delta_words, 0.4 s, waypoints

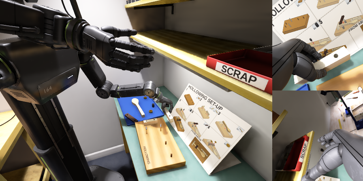R 4 58 309, 92 16 35, 29 30 -91, 81, tips 13 -10 103, 18 89 104, 3 90 105, -11 90 102, -24 88 86. L 150 563 687, 5 99 -15, -96 1 -27, 15, tips 12 -22 105, 20 -49 106, 5 -51 105, -8 -34 48, -18 -34 44. Base. Camera 703, -4 49 87, 100 8 0

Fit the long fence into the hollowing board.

R near 1 tipaway 0 L left 24 down 14 near 179 tipnear 4 cw 6 tipleft 11 close 14t503482495i498511496m500508497r500500501l500500500 B500500500
